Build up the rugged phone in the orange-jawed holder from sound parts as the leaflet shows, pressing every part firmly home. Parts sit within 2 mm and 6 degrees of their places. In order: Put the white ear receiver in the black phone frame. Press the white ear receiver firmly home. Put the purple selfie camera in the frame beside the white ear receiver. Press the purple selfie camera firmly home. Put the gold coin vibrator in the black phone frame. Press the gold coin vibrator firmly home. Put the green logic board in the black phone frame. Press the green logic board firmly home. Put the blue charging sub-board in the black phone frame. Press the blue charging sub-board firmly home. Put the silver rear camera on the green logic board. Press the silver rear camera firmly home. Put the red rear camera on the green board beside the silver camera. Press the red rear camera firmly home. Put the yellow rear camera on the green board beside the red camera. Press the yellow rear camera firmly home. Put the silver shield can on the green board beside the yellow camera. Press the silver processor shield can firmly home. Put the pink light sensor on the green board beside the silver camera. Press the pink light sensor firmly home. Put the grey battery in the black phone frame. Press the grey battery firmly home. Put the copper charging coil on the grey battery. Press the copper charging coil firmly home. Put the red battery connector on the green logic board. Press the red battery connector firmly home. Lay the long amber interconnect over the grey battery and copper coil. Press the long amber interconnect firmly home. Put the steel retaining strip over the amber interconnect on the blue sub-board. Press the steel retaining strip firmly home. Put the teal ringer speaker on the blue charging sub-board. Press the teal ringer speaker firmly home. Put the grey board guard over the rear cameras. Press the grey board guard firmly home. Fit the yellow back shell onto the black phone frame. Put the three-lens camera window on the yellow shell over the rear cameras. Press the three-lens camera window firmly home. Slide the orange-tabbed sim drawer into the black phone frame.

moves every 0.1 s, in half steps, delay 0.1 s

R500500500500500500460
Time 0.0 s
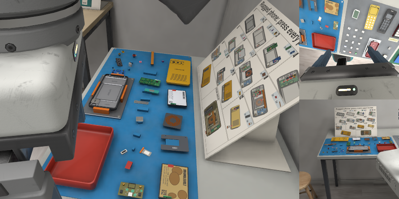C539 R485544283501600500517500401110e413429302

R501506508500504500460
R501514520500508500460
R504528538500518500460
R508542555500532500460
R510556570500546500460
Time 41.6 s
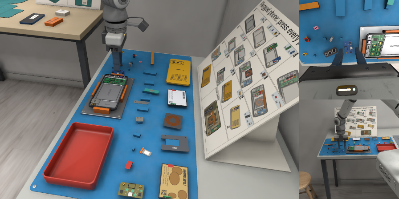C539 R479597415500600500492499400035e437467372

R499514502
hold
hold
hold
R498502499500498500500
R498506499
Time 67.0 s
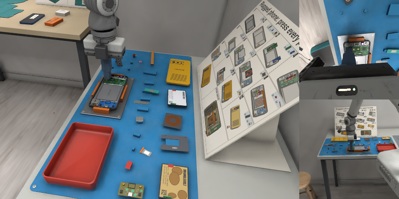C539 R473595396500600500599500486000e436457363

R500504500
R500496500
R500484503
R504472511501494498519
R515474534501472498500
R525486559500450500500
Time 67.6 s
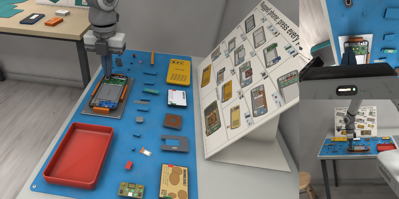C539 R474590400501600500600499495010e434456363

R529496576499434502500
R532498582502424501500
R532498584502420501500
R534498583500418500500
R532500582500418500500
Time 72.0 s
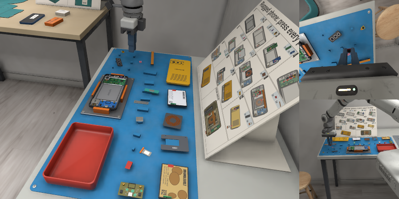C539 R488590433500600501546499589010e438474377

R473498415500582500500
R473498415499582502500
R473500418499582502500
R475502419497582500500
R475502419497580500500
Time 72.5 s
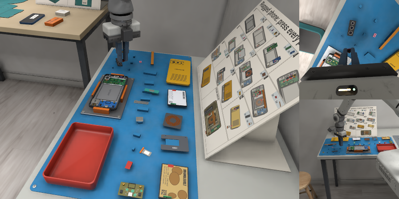C539 R482590413500600501592500540010e436461367

R477502426500572500500
R480504438500560500500
R486510456499542502500
R491518476499520502500
R497518492
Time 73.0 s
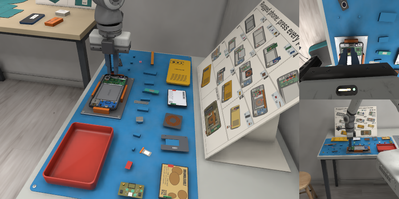C539 R476592396500600501599500486010e437457361

hold
hold
hold
R500502497
R501502496498500499500
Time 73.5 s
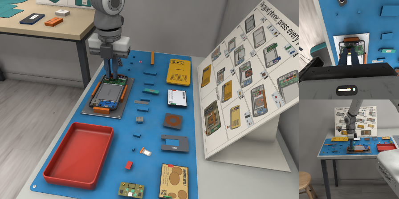C539 R476593396500600501599500486010e437457362

R500504497
hold
R500504500
hold
hold
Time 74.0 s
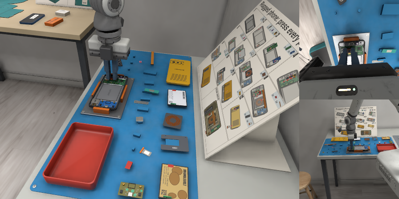C539 R476594395500600500599500486010e437458362

R500500500500500500505
hold
hold
hold
hold
R500496500
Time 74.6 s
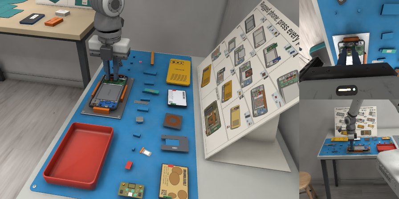C539 R476594396500600500599500486015e437458362

R500492500
hold
hold
hold
R498500499500500500485
hold
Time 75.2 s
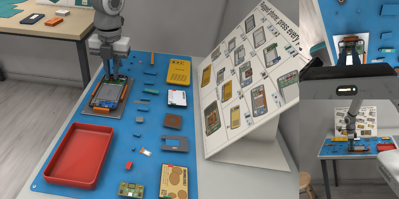C539 R476594395500600500599500486015e437457362

hold
hold
hold
hold
R502500501
R503500503
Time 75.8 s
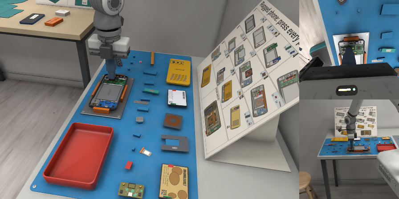C539 R476593395500600500599500486000e437457362

R503500503
R502502501
R500506500
R500508500
R500508500
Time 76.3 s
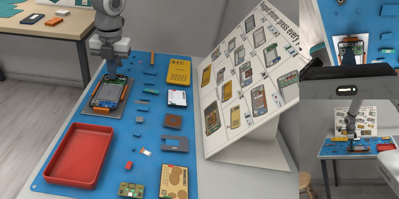C539 R477594396500600500599500486000e438458362

R500510500
R500510500
hold
hold
R500504500
R500496500
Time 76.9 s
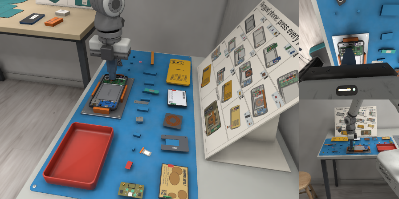C539 R477594396500600500599500486000e438458362

R500484503
R501472508500498500517
R501474535500492500500
R502484568500486500500
R503494593500480500500
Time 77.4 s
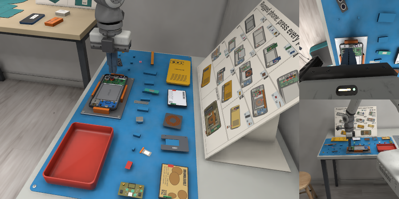C539 R477590403500600500600500492010e435458364

R504496607500476500500
R503498615500474500500
R503500617500472500500
R503500617502470501500
R505500613503472500500
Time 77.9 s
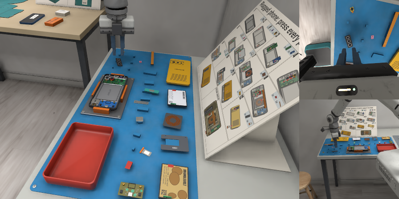C539 R478589437500600499598501519017e433471378

R504504605501476498500
R503512593501478498500
R501526565502486501500
R501538535502494501500
R501536514
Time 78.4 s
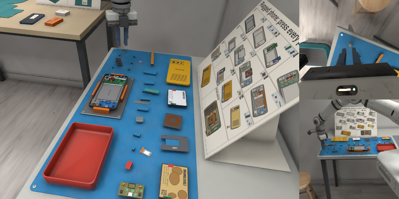C539 R479594454499600500595501532017e433488389

R500526506501498498500
R500512500
hold
hold
R500500500
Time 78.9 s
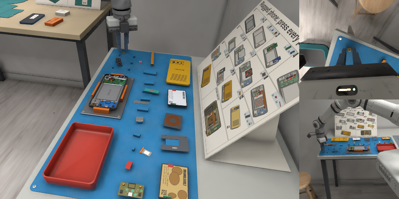C539 R479598455500600500594500533017e434490390

hold
R500504500500498500500
R501506498500494500500
R501510498
R501510498
R500506500
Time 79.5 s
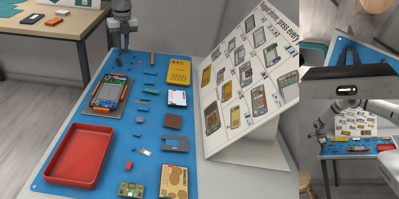C539 R479600454500600500594500535017e434491390

R500502500
hold
hold
hold
R500500500500500500496
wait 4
R498500499500500500497
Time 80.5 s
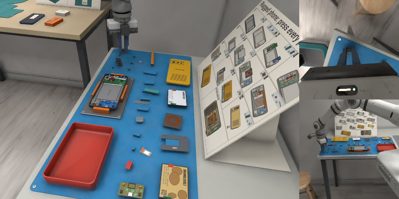C539 R479600454500600500594500535013e434492390

hold
R500498500500500500497
hold
hold
R500492500
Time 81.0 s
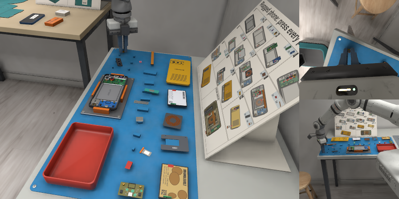C539 R479600454500600500594500535008e434492390

R500478500
R498460490
R498448472500504500500
R500454442500512500500
R501472411500522500500
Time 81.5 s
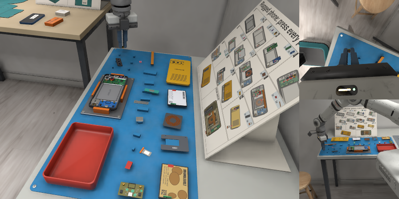C539 R479591450500600500594500533008e433481385

R501490389500528500500
R501496384500530500500
R501498381499530502500
R501500381499530502500
R501500387500528500500
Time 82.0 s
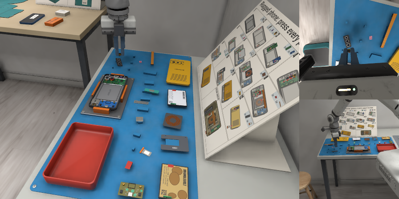C539 R479589421500600501600500508008e435463370

R500500397498526499500
R500504412497522500500
R500508428499518502500
R500512452500512500500
R499518477
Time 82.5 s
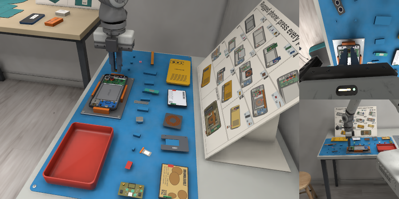C539 R479591396500600501599500486008e437457360

R500518494
hold
hold
hold
hold
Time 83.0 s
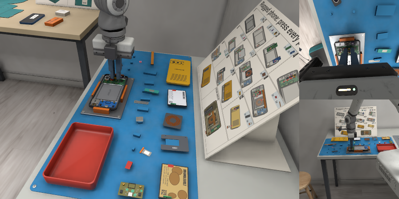C539 R479593395500600500599500486008e438458361

R502502501
R502504501
R500504500499498502500
R500504500
R500504500500500500500
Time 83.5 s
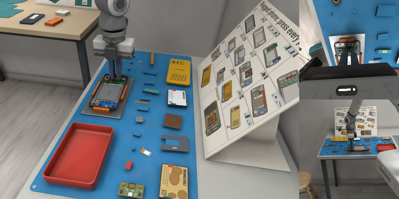C539 R480594395500600500599500487008e439459361

hold
hold
R500500500500500500505
hold
hold
hold
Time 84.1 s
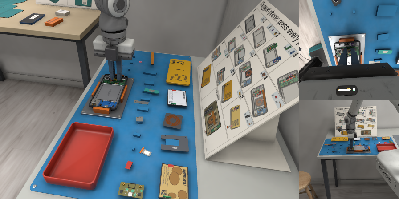C539 R480594395500600500599500487013e439459361

hold
R500496500
R500492500
hold
hold
hold
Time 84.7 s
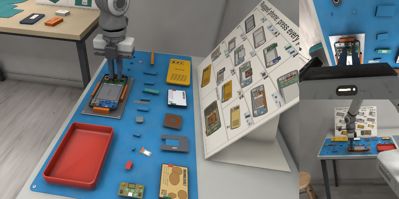C539 R480594395500600500599500487013e439459361

R500500500500500500487
hold
hold
hold
hold
hold
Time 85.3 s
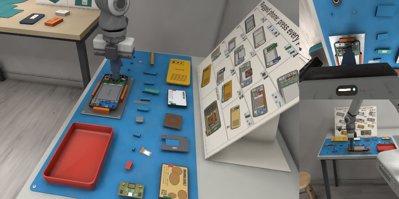C539 R480594395500600500599500487000e439459361

R503500500
R506500500
hold
R501502498
R500506500
R500508500
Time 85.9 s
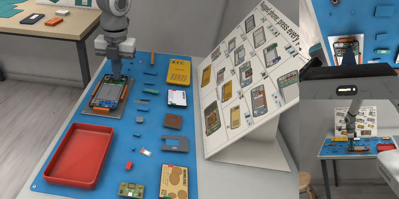C539 R481594395500600500599500487000e439459361

R500508500
R500508500
R500510500
hold
hold
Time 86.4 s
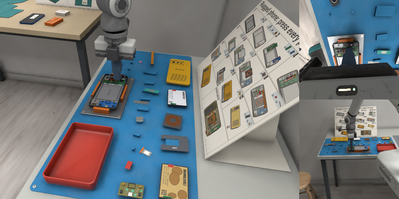C539 R481595395500600500599500487000e440460361

R500504500
R498496499
R500486497
R502476491500500500527
R515476468500496500500
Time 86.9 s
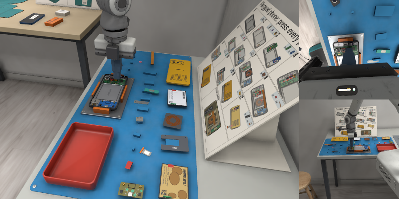C539 R481592395500600500599500487000e439458360

R527486442500492500500
R540494418500490500500
R545498406500488500500
R547498401500486500500
R546500399500486500500
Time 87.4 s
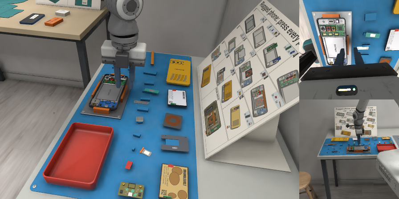C539 R491590373500600500600500497027e444455347

R544502408500486500500
R539506420500488500500
R527518442
R516530464498496499500
R508530485
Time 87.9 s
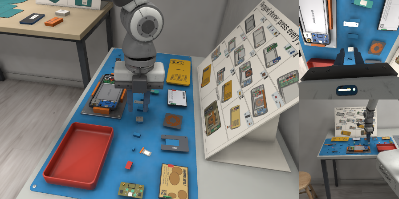C539 R500594355500600500600500505027e451457337

R501524496
R500512500
R500504500
hold
hold
R500502500500502500500
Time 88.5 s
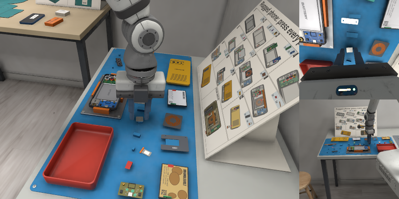C539 R500597354500600500600500506027e453460338

R501504498500506500500
R503506500
R500506500
R500506500
hold
